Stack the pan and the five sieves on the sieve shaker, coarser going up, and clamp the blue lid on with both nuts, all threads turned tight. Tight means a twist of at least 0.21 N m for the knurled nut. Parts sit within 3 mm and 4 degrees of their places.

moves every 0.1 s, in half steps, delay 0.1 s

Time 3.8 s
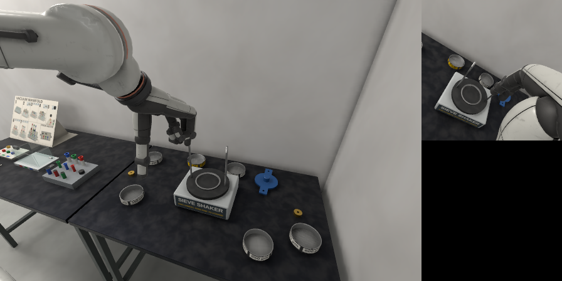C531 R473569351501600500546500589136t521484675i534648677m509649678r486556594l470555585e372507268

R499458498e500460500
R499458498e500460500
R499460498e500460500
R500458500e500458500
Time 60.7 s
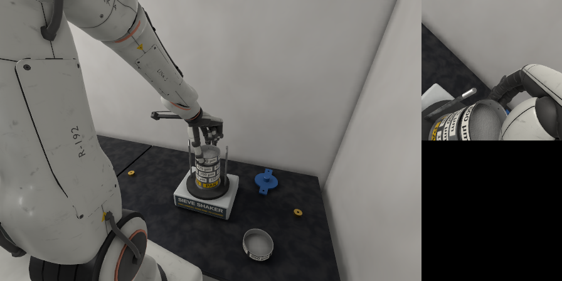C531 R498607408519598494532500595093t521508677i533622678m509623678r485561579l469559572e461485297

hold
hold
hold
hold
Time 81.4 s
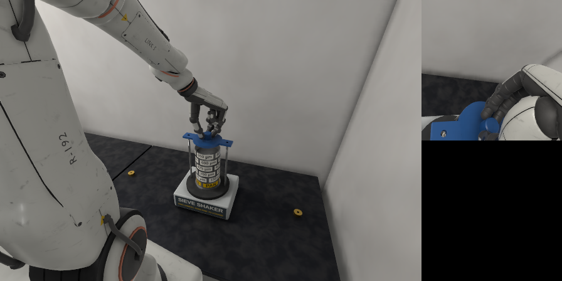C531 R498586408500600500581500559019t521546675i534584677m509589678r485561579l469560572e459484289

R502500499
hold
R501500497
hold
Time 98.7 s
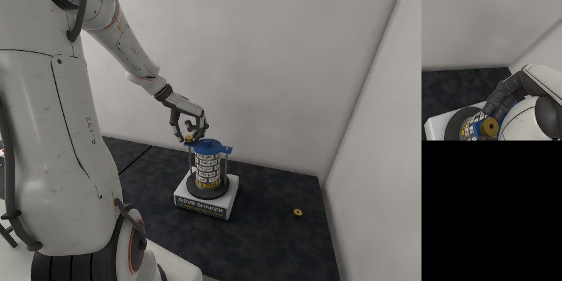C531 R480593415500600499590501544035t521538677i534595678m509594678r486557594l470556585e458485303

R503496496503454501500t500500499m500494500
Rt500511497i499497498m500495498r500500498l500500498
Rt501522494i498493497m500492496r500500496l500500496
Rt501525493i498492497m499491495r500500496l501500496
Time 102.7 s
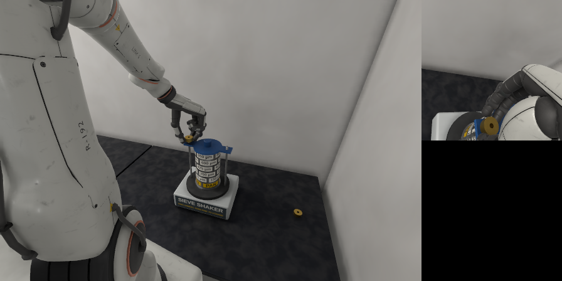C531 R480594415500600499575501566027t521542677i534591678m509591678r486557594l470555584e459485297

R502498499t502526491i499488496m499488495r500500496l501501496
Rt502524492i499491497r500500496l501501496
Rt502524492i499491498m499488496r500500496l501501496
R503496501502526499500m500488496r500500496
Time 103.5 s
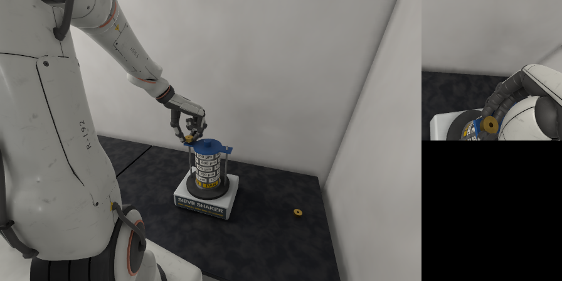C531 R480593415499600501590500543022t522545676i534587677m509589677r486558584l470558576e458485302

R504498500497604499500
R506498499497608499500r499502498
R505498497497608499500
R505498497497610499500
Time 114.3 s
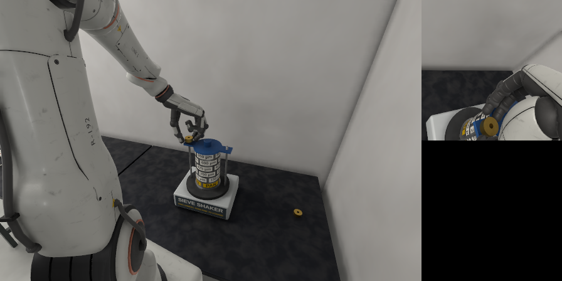C531 R480594415500600498586501550032t521540677i534593678m509593678r486557594l470556584e458485302

R502496495505468502500t500500499i499496500m500501500
R501498497t500511497i499497499m500496498r500500498l500500499
Rt501520494i498492498m500490496r500500496l500500496
Rt501524493i498491497m499488495r500500496l501500496
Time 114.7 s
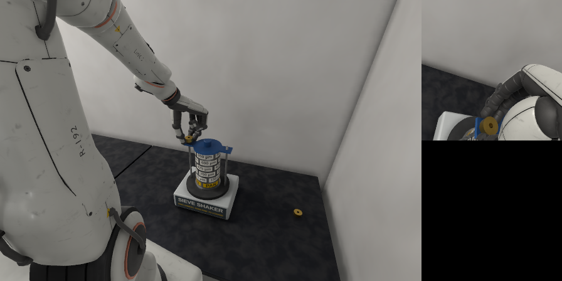C531 R480594415500600500566500575025t522542677i534587678m509590678r486557593l470556584e459484294

Rt501519494i499494497m499491496r500500496l501501496
R502498499500506500500i499493497m499490496r500500496l501501496
R502498499500540500500t501522494i499492498m500489496r500500496
R504498500500576500500t501523493i499491497m500488495r499501496l500501497
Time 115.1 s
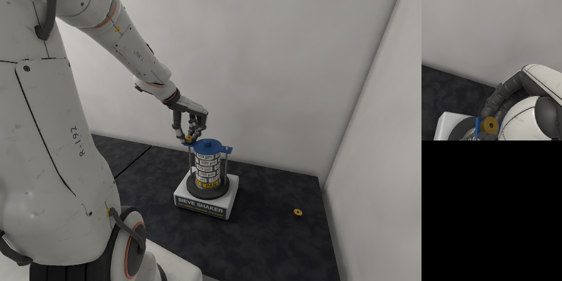C531 R480594415500600500567500574022t522544676i533586677m508589678r486557588l470557579e459484294

R504498500499592498500t500522494m500488496r499501496l500501497
R504498500499598498500t501525492i498490497m499487495r500501496l500501497
R504498500497600499500t501527491m499486494r500501496l500501497
R504498498497606499500
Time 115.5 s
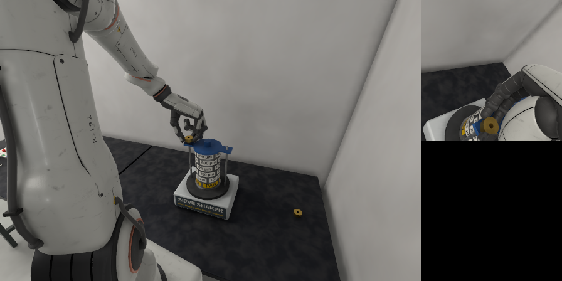C531 R480594415500600501598500518022t522543676i534585677m509588678r486558583l469558575e457486310

R503498496497606499500r499502498l500501498
R504498495496608500500
R503498496496612502500
R502498495498610501500r500502499
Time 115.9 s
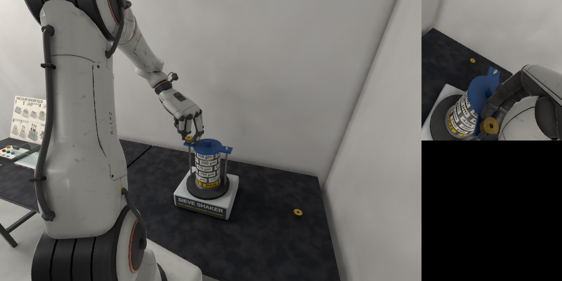C531 R481594415501600501581500441022t521544676i533585677m508588678r486559580l469559572e456495333

R502498495499608503500
R502498495499608503500
R500498496499608503500
R500498496501604502500
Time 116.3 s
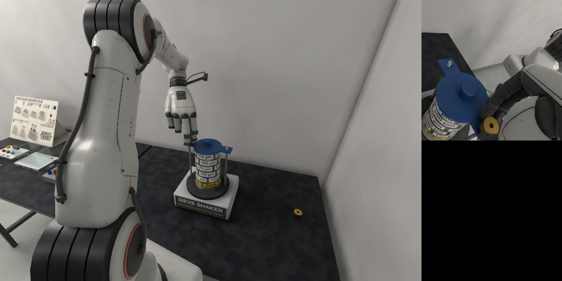C531 R481594415501600500509500400021t521544676i533585677m508589678r486561579l469559572e464505347

R499498494501594502500t501514496i499494498m500492497
R498496496502576504500t500501500i500499500m500499500
R498496496502542504500t500499500i500501500m500501500
R499498498502490504500t499499500i500501500m500501500
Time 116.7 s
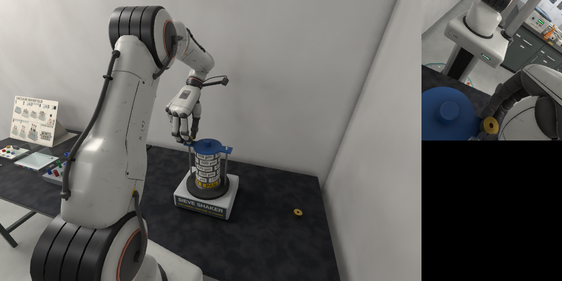C531 R481594414501600499443500418023t522543676i534586678m509589678r486561579l469559572e472506347

R499498498501444502500t500499500i500502500m500502500
R499498498501412502500t500498500i500502500m500503500
R502500499502398499500t500495500i500507500m500505500r500499502l500499502
R502500499499392498500i500508500r500497509l501497508
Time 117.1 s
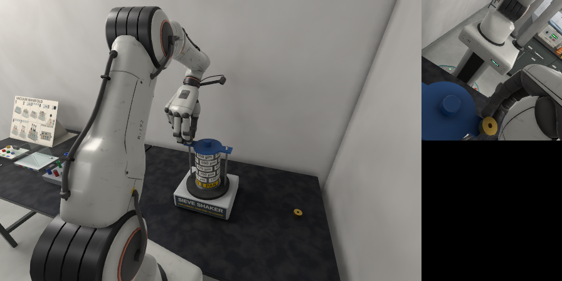C531 R481594414499600500471500404028t522541677i534589678m508592678r486561579l469559572e469507348

R500498500499390498500t500498500i500506500r500499507l500499506
R500498500499388498500i500502500r500499504l500499503
R501496497499390498500r500500503l501498504
R501496497501392497500l502498505
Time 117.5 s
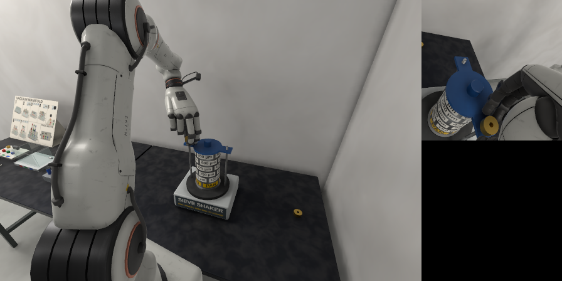C531 R481594415499600500551501414037t521537677i534596678m508595678r486559587l469557578e459501341

R499496498501392497500r500501504l501498504
R499496498502390499500r500500503l501500503
R499496498500390500500r500500503
R498496496502394499500r500499502l500501501
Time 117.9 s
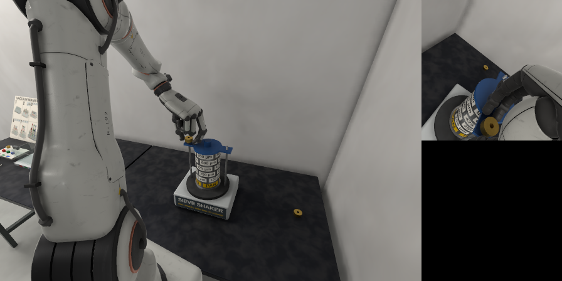C531 R481594415499600500598501479037t522537677i534596678m508595678r486559591l470555583e456490322

R498498496502400499500t500504500i500497500m500496499r500498502
R497496495502404499500t500509500i500491500m500494500
R499496494503410501500t500505500i500490500
R500496496504436500500t500501500i500495500m500495500
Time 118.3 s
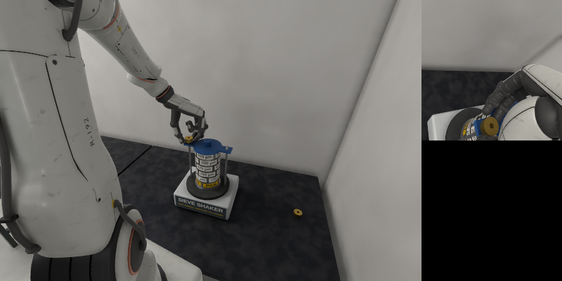C531 R480594415500600498585501553030t522541677i534593678m508592678r486557594l470555584e459485301

R504496498504472500500t500502499m500498499
Rt500514496i499496498m500494497r500501497l501500498
Rt501524493i498491497m500491496r500500496l501501496
R501496497502502499500r500500496
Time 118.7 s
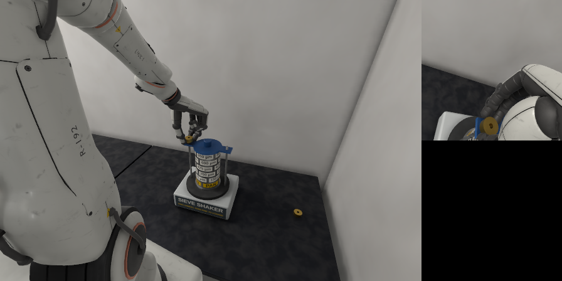C531 R480594415500600500566500575024t522543677i534587678m508589678r486557593l470556584e459484294

R502498499500528500500t501523493m500491496r500500496l501501496
R503498501500566500500t501525492i498490497m500489495r500500496l501501497
R503498501499590498500t501522493i498491497m500489496r500500496l501501497
R504498500498598496500t501525492i498490496m499488495r499501496l500501497
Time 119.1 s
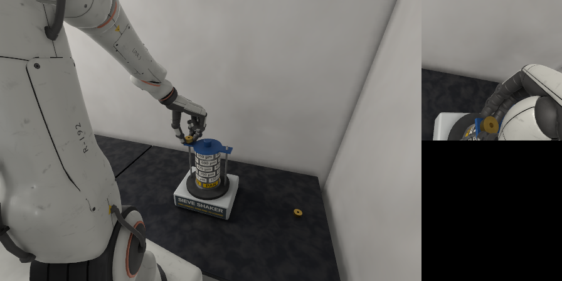C531 R480594415499600501582501557022t522545676i533586678m509589678r486557588l470557579e459485299

R504498500496598497500t501526491i498489496r499501496l500500497
R504498500497604499500r500501496l500501497
R505496497497608499500i499490497m500488495r500501496l500501497
R504496495497608499500
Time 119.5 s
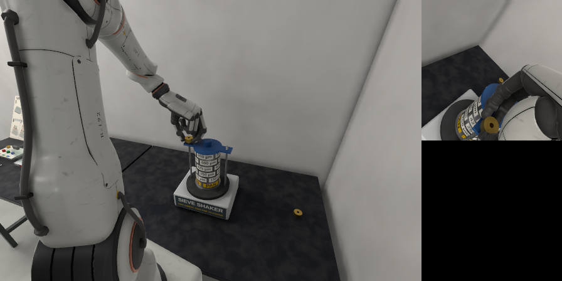C531 R480594415500600501599500484021t521545676i533586677m508589678r486558583l470558575e456490320

R504498495498610501500r499502498l500501498
R504498495498610501500
R503496494498610501500
R502496495498608501500r500502499
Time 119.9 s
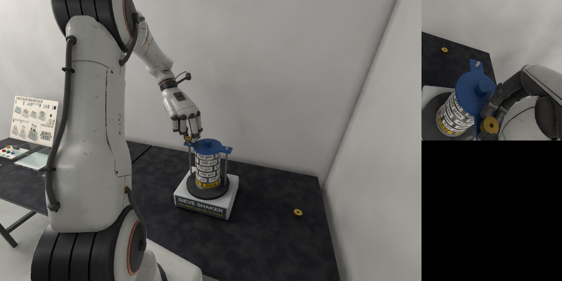C531 R481594415501600501554500416021t521545676i534586677m509589678r486559580l469559572e459500341

R502498495499606503500
R501498493500606504500
R499496494502598504500t502518495i498493498m500491497
R499496494501586502500t501505499i499498500m500497499r500499500
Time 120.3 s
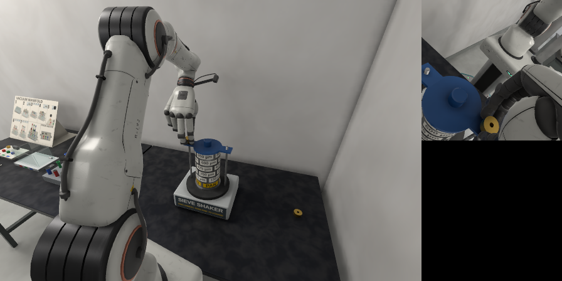C531 R481594414501600500477500403021t521545676i534586677m509590678r486561579l469560572e468507349

R498496496501556502500t500499500i500501500m500501500
R498496496502504504500t500499500i500501500
R499498498502454504500t500499500i500502500m500502500
R500498500501422502500t500499500i500503500m500503500
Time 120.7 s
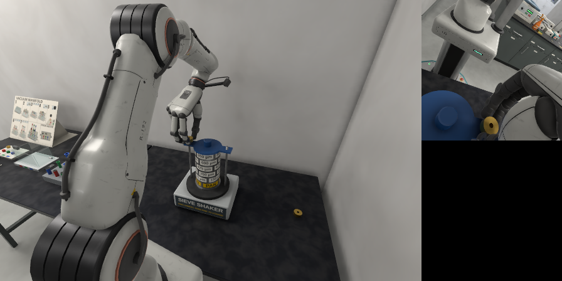C531 R481594414501600500441500419026t522542677i534587678m509591678r486560579l469560572e473506347

R500500500501402502500t499496500i500506500m500505500r500499502l500499502
R499500498500394500500t499495500i500506500r500498506l500498505
R499498498499390498500m500502500r500496506l501496506
R500498500499390498500t500499500i500502500r500499509l501498507
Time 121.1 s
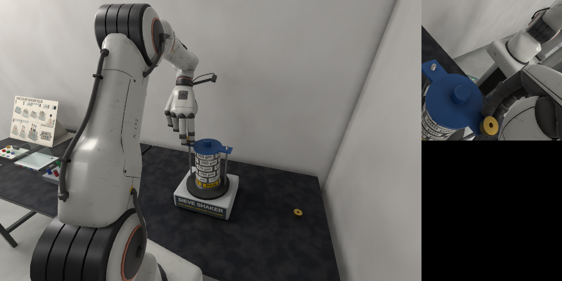C531 R481594415499600501506501400034t522539677i534593678m509595678r486559582l469558574e465505347

R500498500499390498500r500500506
R501498497499390498500r500501505l500501504
R501496497499390498500r500500503l501500502
R499496498500392500500r500500503l501500502
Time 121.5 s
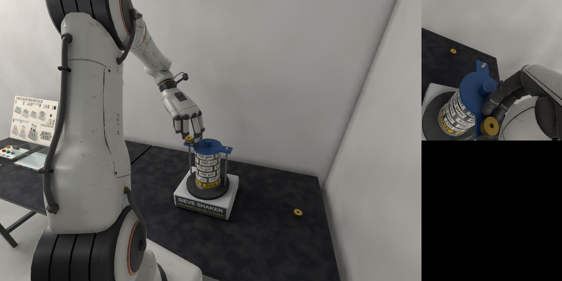C531 R481594415499600500578501437037t521537677i534595678m509596678r486557591l469556581e457496334

R496498497502390499500l501500502
R495498496503394501500l500499502
R497498495503398501500t500502500i500499500m500498500
R500498496503404501500t500506500i500493500m500492500
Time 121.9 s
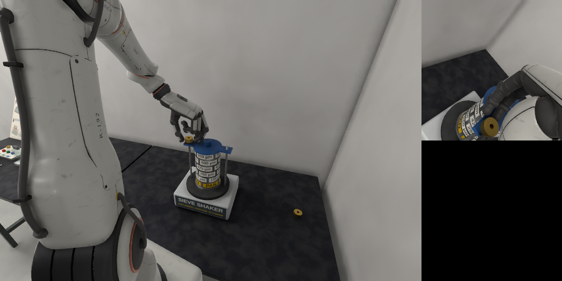C531 R480594415499600499599501514037t521538677i534595678m509596678r486557593l470556584e457487313

R497498495503408501500i500490500m500494500
R500496496503424501500t500505500i500495500m500495500
R501496497504464500500t500501500m501500500
Rt500509497i499497499m500495498r500500499l501500499
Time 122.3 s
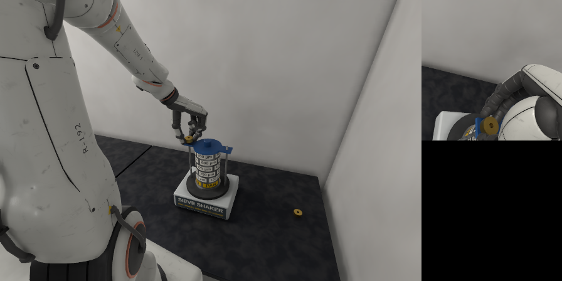C531 R480594415500600499569501572025t522542677i534588678m509590678r486557594l470555585e459484295

R501498497502498499500t501519494i498492497m500491496r500500496l501501496
Rt501521493i498491497m499489495
Rt501518495i499493498m499490496r500500496l501501496
R502498499500518500500i499493498r500500496l501501496
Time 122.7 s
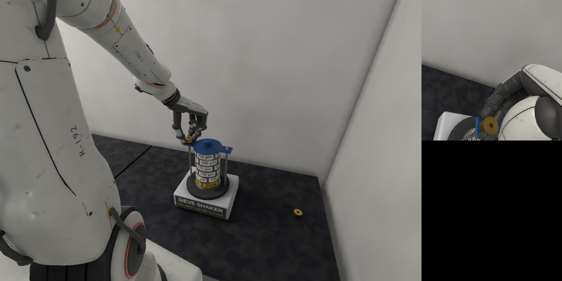C531 R480594415500600500566500575022t522544676i533586677m509589678r486557590l470556581e459484294

R502498499500554500500r500500496
R503498501500580500500t501519494i498492497m500490496r499501496l500501497
R504498500499592498500t501522493i498490497m500488496r499501496l500501497
R504498500497596499500t501526492i498489497m500487495r499501496l500501497
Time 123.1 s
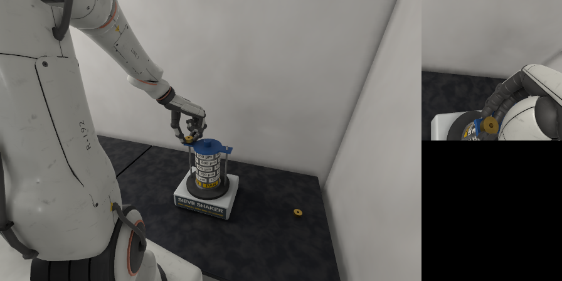C531 R480594415500600501588500548022t522544676i534586677m508589677r486557586l470557577e458485301

R504498500497600499500r500501496l500501497
R504498498497602499500l500501497
R504498498497600499500r500502498
R503498496498602501500
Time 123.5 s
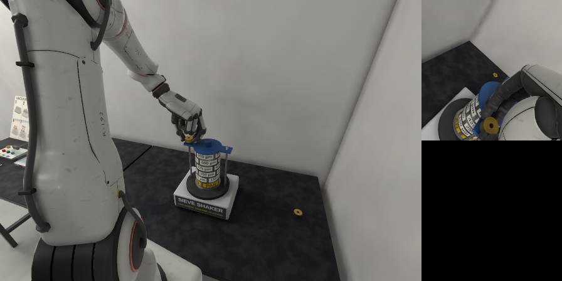C531 R480594415500600501597500474021t521544676i534586678m509588678r486559581l469559573e456491323

R503498496498604501500
R503498496498604501500t503524492r499502499
R502498495499602503500
R502498495499602503500
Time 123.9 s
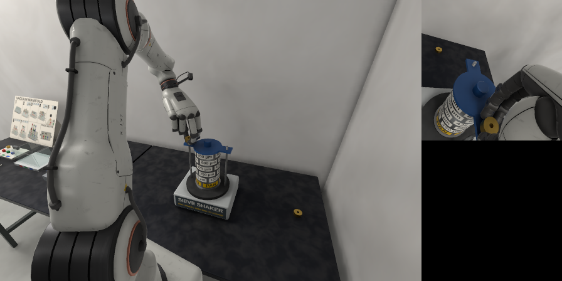C531 R481594415501600501550500413021t521544676i534586678m509589678r486560580l469559572e459501342

R500498496499602503500
R500498496499602503500t502518495i499493498m500491497
R500498496502596504500t500506499i499497499m500497499
R500496496502592504500t500499500i500501500m500501500
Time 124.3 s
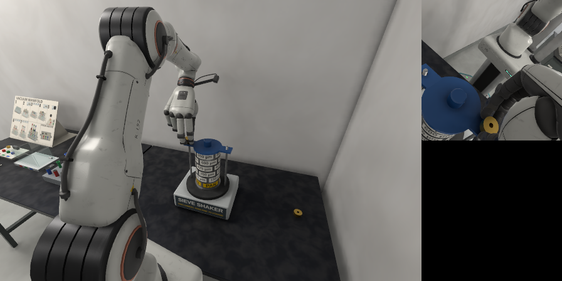C531 R481594414502600499475500403022t522544676i534586678m509588678r485561580l469559572e468507349

R500496496502562504500t500499500m500501500
R499498498502524504500t500499500i500502500m500502500
R499498498t500498500i500502500m500502500
Rt500495500i500507500m500505500r500499502l500499502
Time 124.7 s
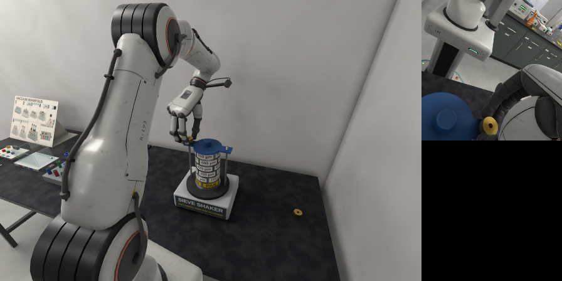C531 R481594414500600499433499425026t521542677i534588678m509590678r485561580l469559572e474506346

Rt500491500i500510500m500507500r500500505
Rt500494500i500508500r500499506l501497507
Rt500498500r501495506l501498505
R501498497500496500500r500496506l502497505
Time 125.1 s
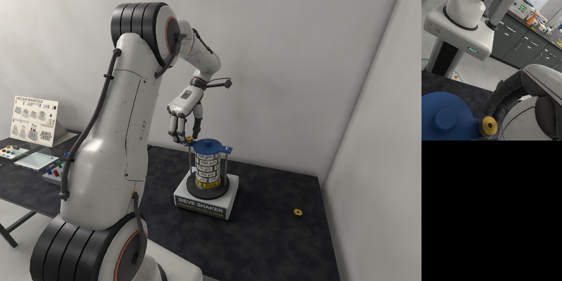C531 R481594414500600500434499425042t521534677i534597678m509597678r486560584l469557575e474506346

R501498497502466499500r500499506l501498504
R501498497502430499500r500501505
R499498498500408500500r500500503l501500502
R500498500499398498500r500500502l501501502
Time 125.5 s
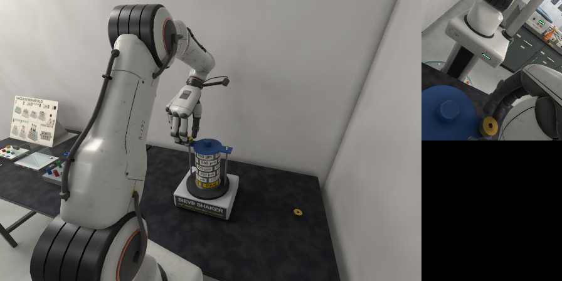C531 R481594414500600501456501410042t521535677i534598678m509598678r486557592l470554582e471506347

R500498500499392498500
R499498498499392498500l500501502
R501496497499392498500
R501496497499392498500
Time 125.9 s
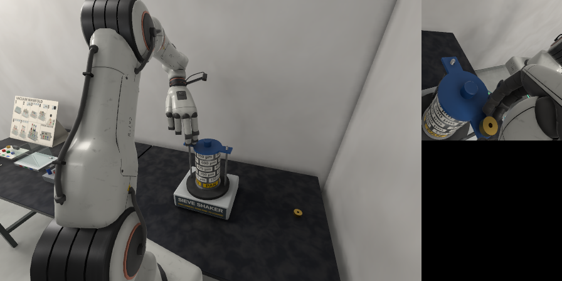C531 R481594415499600501534501406042t521535677i534598678m509598678r486557594l470555584e461503344

R499496498501390497500
R499494498501392497500
R496494497502392499500
R498496496502392499500
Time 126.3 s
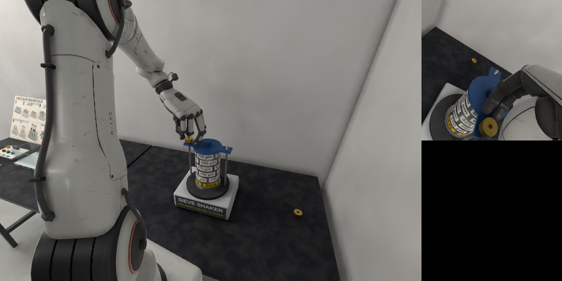C531 R481594415500600500592500461042t521535677i534598678m509598678r486557594l470556584e456493327

R498486496502418499500t500497500i500503500m500503500
R498466496502460499500
R506454494503488501500
R518452491501494502500
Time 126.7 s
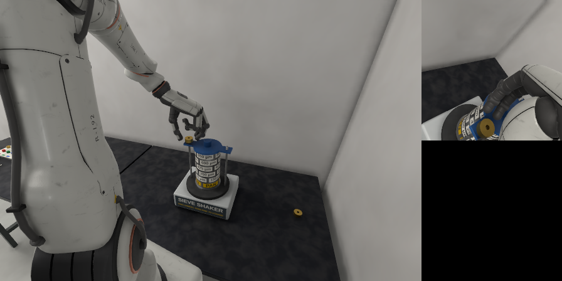C531 R480590415500600500598500520046t521533677i534600678m509601678r486557594l470556584e457486309

R540460481500490500500
R568470471500482500500
R589484462501478502500
R597498458501476502500
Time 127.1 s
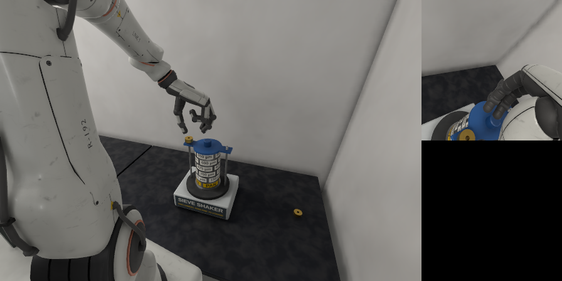C531 R489582411500600500596500529048t521532677i534601678m509601678r486557594l470556584e459485299

R599510457501474502500
R597518458501474502500
R597526460501474502500
R594534464500476500500
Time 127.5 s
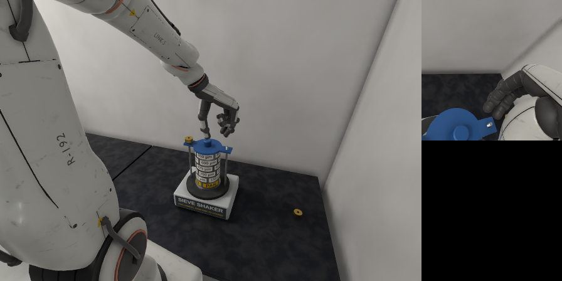C531 R510583403497600499588503547048t521532677i534601678m509601678r486557594l470556584e459484289

R591538468502478499500
R584540471502480499500
R573542475502482499500
R564540480502484499500
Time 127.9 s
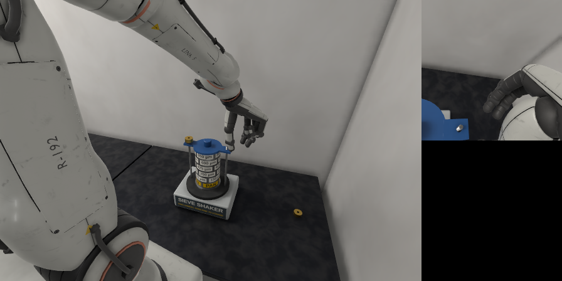C531 R530591396496600498578504562048t521532677i534601678m509601678r486557594l470556584e460484292

R559538483502484499500
R553536485502486499500
R549536485500488500500
R545534487499490498500
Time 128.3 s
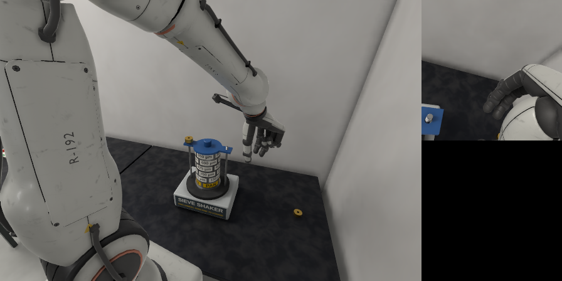C531 R543600392496600498569504572048t521532677i534601678m509601678r486557594l470556584e467485298

R544532488501490497500
R542532489502490499500
R542530489502488499500
R542532489502488499500
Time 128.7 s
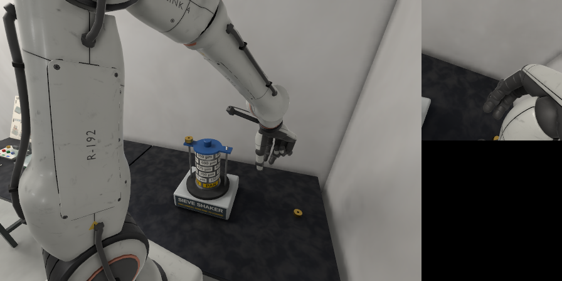C531 R553607390496600497563504577048t521532677i534601678m509601678r486557594l470556584e474487304

R542534489502490499500
R542536489501488497500
R546540489503488496500
R550542487504488498500
